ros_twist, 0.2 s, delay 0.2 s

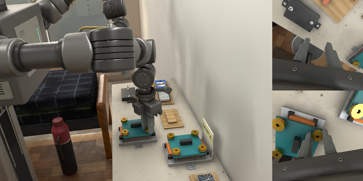R 516 -128 58, 0 0 -100, 57 -82 0, 23. L 440 179 151, 0 0 -100, 42 -91 0, 36. Camera 491 -902 592, -1 90 -44, 100 -3 -8

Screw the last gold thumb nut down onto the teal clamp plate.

right_twist: {linear: {x: 0.000, y: 0.000, z: 0.000}, angular: {x: 0.00, y: 0.00, z: -0.32}}
right_gripper: {position: 0.000}
left_twist: {linear: {x: 0.000, y: 0.000, z: 0.000}, angular: {x: 0.00, y: 0.00, z: 0.00}}
left_gripper: {position: 0.036}
